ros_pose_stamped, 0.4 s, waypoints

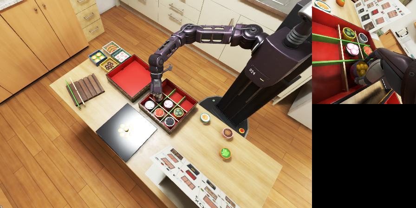R 568 -244 61, 1 0 -100, 51 86 1, 32, tips 12 8 105, 13 69 106, 5 37 53, -8 36 47, -18 35 43. Base. Camera 856 144 879, -27 -38 -89, -84 55 2
pose: {position: {x: 0.5678, y: -0.2438, z: 0.0607}, orientation: {x: 0.267, y: 0.964, z: 0.003, w: 0.003}}
gripper: {position: 0.0322}
thumb: {thumb_x: 0.0119, thumb_y: 0.0084, thumb_z: 0.1046}
index: {index_x: 0.0126, index_y: 0.0690, index_z: 0.1057}
middle: {middle_x: 0.0052, middle_y: 0.0374, middle_z: 0.0531}
ring: {ring_x: -0.0084, ring_y: 0.0358, ring_z: 0.0471}
little: {little_x: -0.0182, little_y: 0.0347, little_z: 0.0425}
base: {forward: 0.0000, left: 0.0000, turn_left: 0.000}

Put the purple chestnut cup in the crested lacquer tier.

pose: {position: {x: 0.5684, y: -0.2440, z: 0.0432}, orientation: {x: 0.267, y: 0.964, z: 0.002, w: 0.005}}
gripper: {position: 0.0169}
thumb: {thumb_x: 0.0131, thumb_y: 0.0215, thumb_z: 0.1035}
index: {index_x: 0.0136, index_y: 0.0566, index_z: 0.1047}
middle: {middle_x: 0.0052, middle_y: 0.0374, middle_z: 0.0530}
ring: {ring_x: -0.0085, ring_y: 0.0356, ring_z: 0.0470}
little: {little_x: -0.0178, little_y: 0.0348, little_z: 0.0424}
base: {forward: 0.0000, left: -0.0001, turn_left: 0.000}
